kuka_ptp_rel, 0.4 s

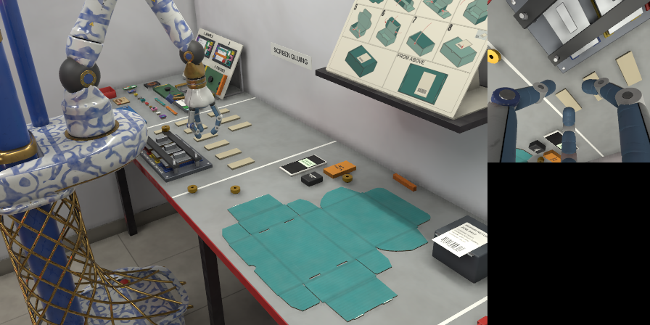R joints -11 25 -30 134 28 25 -67, 379 -92 124, 2 -3 -100, 90 43 1, 40, tips 0 -28 146, 24 14 146, -24 14 146. Torso joints 559. Base. Camera -229 -1502 808, 41 78 -47, 86 -50 -7

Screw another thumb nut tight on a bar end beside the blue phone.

PTP_REL {A1 0.11, A2 -0.08, A3 -0.07, A4 -0.07, A5 -0.09, A6 0.14, A7 -0.08}
GRIP(40.0)
SET_base({forward 1.7, left -106.1, turn_left 0.01})
